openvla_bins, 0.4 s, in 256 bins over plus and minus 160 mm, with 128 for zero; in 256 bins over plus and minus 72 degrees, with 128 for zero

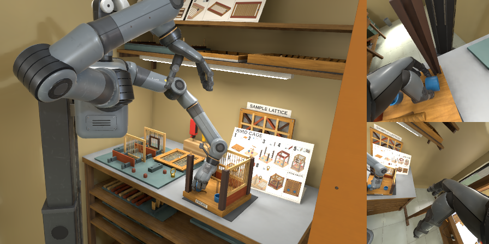R 13 -110 881, -6 96 29, 98 -1 22, 96, tips 17 -13 122, 29 106 123, 6 107 125, -18 107 121. L 75 310 1419, -11 80 59, 54 -45 71, 17, tips 13 -24 123, 26 -71 125, 6 -44 68, -13 -40 60. Camera 1588, 6 -96 -29

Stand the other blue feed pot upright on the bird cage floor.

128 128 128 128 128 128 255 128 128 128 128 128 128 128 128 128 128 128 128 134 124 119 128 123 127 6 129 128 128 128 128 128 128 128 126 128 128 127
